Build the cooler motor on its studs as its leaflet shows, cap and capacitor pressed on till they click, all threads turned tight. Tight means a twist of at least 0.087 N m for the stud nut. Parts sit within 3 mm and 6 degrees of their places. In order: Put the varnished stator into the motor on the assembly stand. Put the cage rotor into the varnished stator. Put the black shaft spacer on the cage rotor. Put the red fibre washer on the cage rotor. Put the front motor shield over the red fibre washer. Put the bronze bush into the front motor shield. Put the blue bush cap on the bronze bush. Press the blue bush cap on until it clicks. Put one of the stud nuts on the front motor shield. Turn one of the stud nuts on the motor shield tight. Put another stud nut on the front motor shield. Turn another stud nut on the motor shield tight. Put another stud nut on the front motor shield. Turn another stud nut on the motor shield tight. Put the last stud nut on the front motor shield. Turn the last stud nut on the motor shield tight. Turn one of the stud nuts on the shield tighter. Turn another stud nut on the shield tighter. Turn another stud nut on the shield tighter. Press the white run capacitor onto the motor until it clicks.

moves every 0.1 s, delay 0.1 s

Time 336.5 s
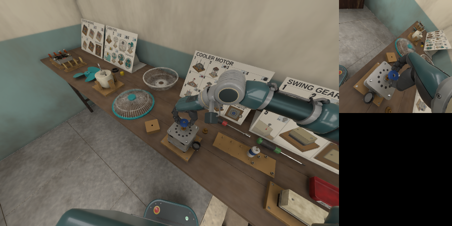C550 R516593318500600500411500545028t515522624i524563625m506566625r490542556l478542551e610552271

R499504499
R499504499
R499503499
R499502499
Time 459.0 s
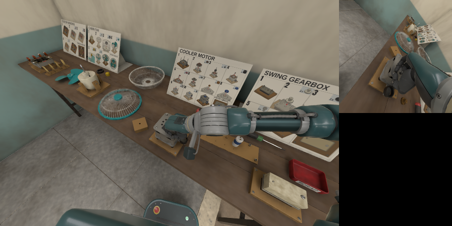C550 R505606310497599512419490558000t517537604i518557608m507545563r490542556l478542551e606546275

hold
hold
hold
R499501500500497499500t501508496i502490494
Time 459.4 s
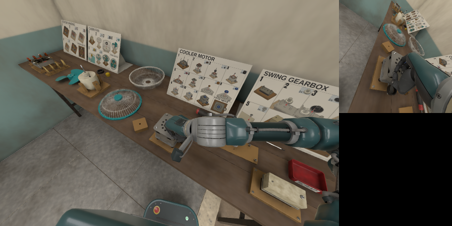C550 R506607310496599513433488573000t518536605i518557608m507545563r490543556l478542551e606555276

R499501500501491498500t500502499i500497498
R499501499501479497500t500499500i500501500
R499501499501469496500t500498500i500502500
R499500499501465496500t500497501i500502500e501468497
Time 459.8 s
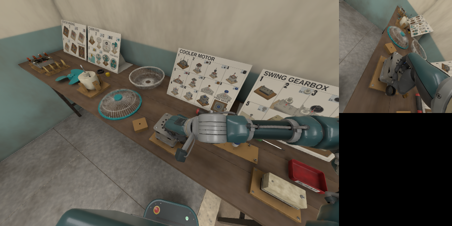C550 R506607310497599513423490562000t518536604i518558608m507545563r490543556l478542551e607552275

R498499500501465496500i500502500
R498498500501465496500t500498500i500502500
R498498500501465496500e494507508
R498499499502463496500e493528511
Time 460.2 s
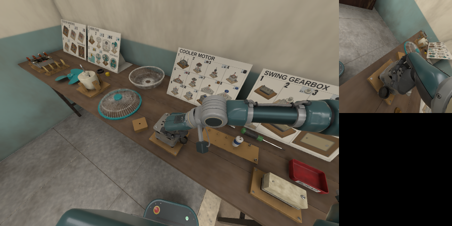C550 R506607310498599513402496517005t518533605i518561608m507545563r490543556l478542551e605541276

R497500499502455495500t500500501i500501500m500499504r500500503l500499503e484541519
R497500499502447494500t500499501m500498507r500499504
R497499499501442493500t500499501m500498507r500498507l501498506
R497498499502441493500m500499507l500499503e458500533
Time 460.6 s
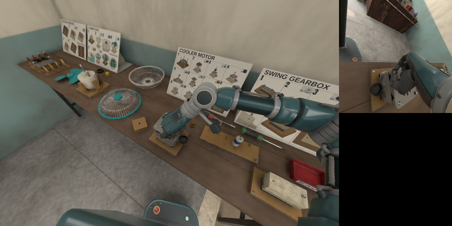C550 R505606310497599513411503454005t518533606i518562608m507544566r490542558l478541553e599553283

R497500498502441492500i500500499r500500504l500500503
R498500498503440492500r500500502l500500502e452487529
R499500498503440492500m499501502r500500502e453483524
R499500498503441491500e456483519
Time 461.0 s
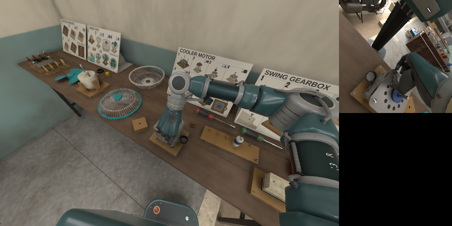C550 R505606309496599512478511403006t518532606i518562608m507543573r490541564l478540557e581552296

R499501498503441491500m500500501r500500502l501500501e458472514
R500501499503446492500e463467509
R500499500502467494500
Rl500499501
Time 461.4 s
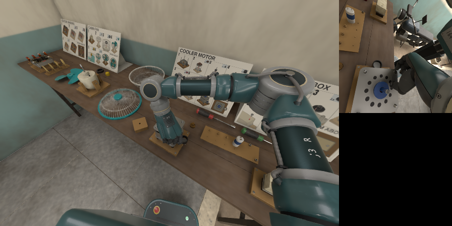C550 R505606309496599512559512420006t518532606i518563608m506543574r490541566l479540559e564542302

R500501500
R500501499500500500500
R499500499
hold
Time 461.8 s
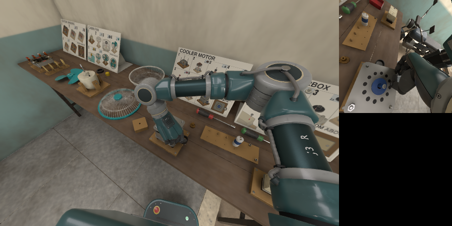C550 R505606309498599512567511426006t518532606i518563608m506543574r490541566l478539560e562540303

Rt500503500i500497500
Rt500504500i500495500
R499500499501502500500
R499500499500505501500t500503500i501495500
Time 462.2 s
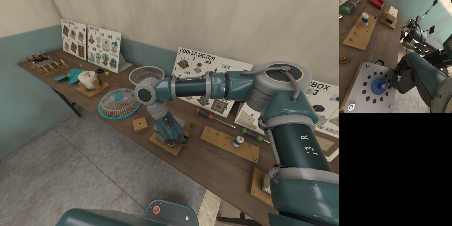C550 R505606309497599512567511426002t518534606i518560608m506543574r490541566l478539560e562540303

R499500499500512502500i500501500
R499500500499531504500t500500501i500501500e516504496
R499500501498550506500t501502498i501494497m500500499r500500498l501500499
R500500501498558507500t501507495i502489494m500500497r500500497l501500497e539509487
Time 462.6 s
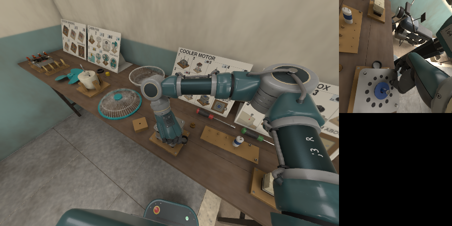C550 R505606309497599513539513409000t517536606i518560608m506543574r490541566l478539560e566541302

R501499501498559507500t502511493i503485492
R500499501498559507500m500500497r500500497l501500497e545505478
R500500501498559507500t502511494m500500497r500500497l501500497
R501500501498559508500m500500497r500500497e548500468
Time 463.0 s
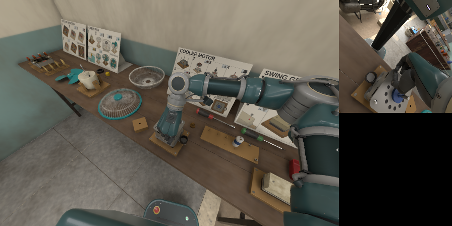C550 R505606310498599512455510411000t517537605i518557608m507543571r490540563l479539556e583544295

R501500501498558508500t502512494m500500497r500500497l500500498
R501500500499553507500m500500497r500500497l500500498
R501501500499549506500e523477474
R501501500499542505500m500500497r500501497l500501498
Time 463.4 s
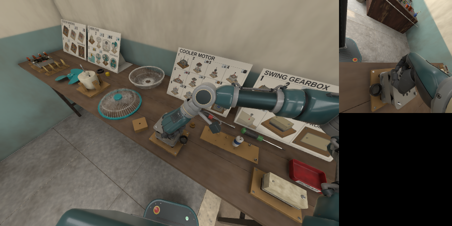C550 R505606310497599513404501472000t517537605i518558608m507543567r490540559l479539553e599543282

R500501500499535504500
R500501499499530504500
R500502498499528503500t502511494m500501498r499501499l500501499e507500493
R499502498499529503500e512530495
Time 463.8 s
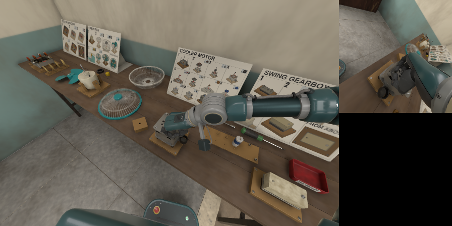C550 R506606310497599513403494522000t517537605i518558608m507543564r490541557l479540552e603531277

R499502498499534504500e515553496
R499502498499539505500m500501499r500502499l500501500
R499501499499534504500
R499501500500518502500e500534501
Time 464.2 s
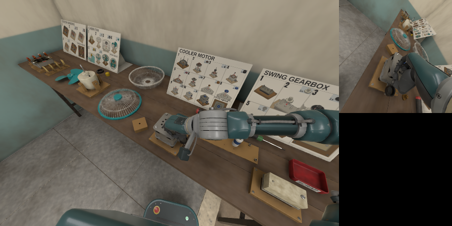C550 R506606310497599512426489567000t517537605i518557608m507545563r490543556l478541551e606547276

hold
R499501499500501500500
hold
hold
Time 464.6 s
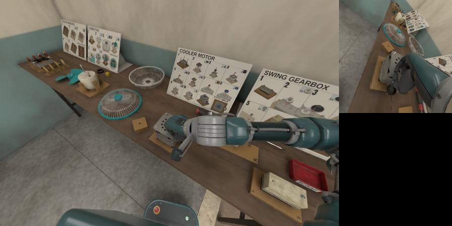C550 R506606310497599513433488574000t517536605i518557608m507545562r490543556l478542551e606555276

R499501499500496499500t502506497i502492495
R499501500500490498500t500501500i500499500
R498502499501479497500t500499500i500501500e506483495
R498502499501470496500t499498500i499502500
